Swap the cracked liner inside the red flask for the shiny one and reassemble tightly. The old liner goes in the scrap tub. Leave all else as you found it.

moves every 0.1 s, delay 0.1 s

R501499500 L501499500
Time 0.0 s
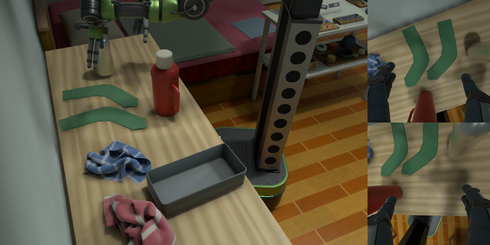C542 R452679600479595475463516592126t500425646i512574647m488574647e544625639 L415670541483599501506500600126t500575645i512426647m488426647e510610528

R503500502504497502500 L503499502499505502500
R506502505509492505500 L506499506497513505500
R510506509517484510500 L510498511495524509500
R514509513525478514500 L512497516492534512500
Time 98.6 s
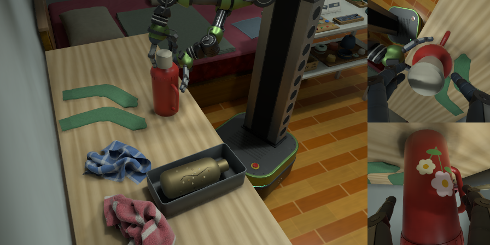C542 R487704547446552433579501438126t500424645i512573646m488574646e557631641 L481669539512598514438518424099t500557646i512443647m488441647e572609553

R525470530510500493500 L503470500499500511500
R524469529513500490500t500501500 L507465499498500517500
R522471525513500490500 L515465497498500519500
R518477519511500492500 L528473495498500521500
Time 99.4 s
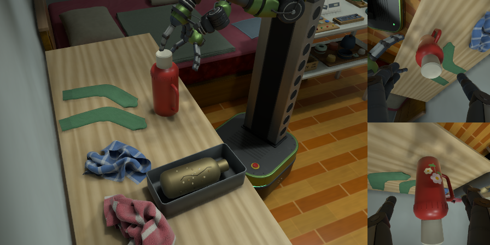C542 R499690562456572446579502438126t500425645i512574646m488574647e563628661 L493653536473596510436490423115t500566646i512435647m488435647e599625555

R501499500 L538499492498500517500
L529499495498500513500
L519499497499499508500
hold
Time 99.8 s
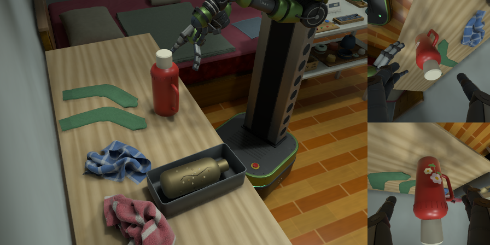C542 R499689562456572446579503438126t500425645i512574646m488574647e563628661 L505652533454589508440476424115t500566646i512435647m488435647e621631557

L504500500500500502500
hold
hold
hold
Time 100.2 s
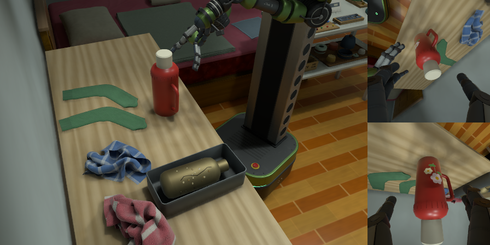C542 R499690562456572446579503438126t500425645i512574646m488574647e563628661 L506652533452587508441474424115t500566646i512435647m488435647e626631558

hold
hold
hold
hold
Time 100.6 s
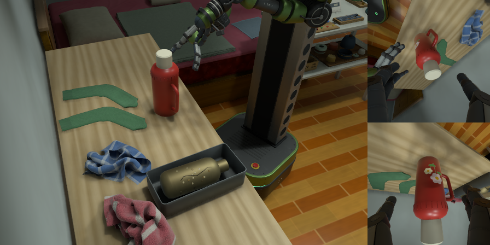C542 R499689562456572446579503438126t500425645i512574646m488574647e563628661 L507652533452587508441474424115t500566646i512435647m488435647e626631558

hold
hold
hold
hold
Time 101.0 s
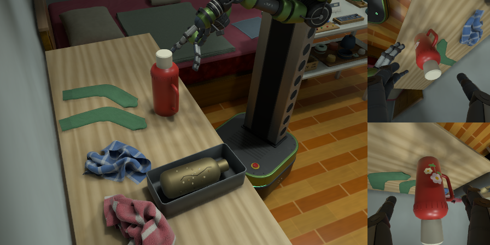C542 R499689562456572446579503438126t500425645i512574646m488574647e563628661 L507652533452587508441474424115t500566646i512435647m488435647e626631558

done
